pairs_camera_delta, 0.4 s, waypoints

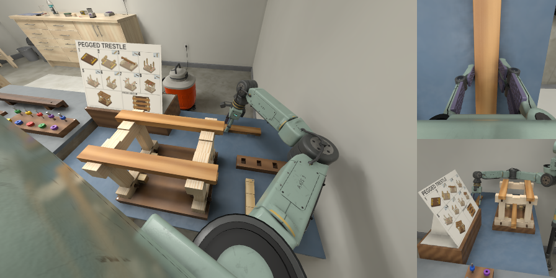R 108 -74 795, -25 61 75, 17 -74 65, 46. Base. Head 31 49. Camera 575, 0 -66 -75

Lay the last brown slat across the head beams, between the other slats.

position x=-15 y=-79 z=-116 grip=-12 | base forward=+0 left=+0 turn_left=+0.0
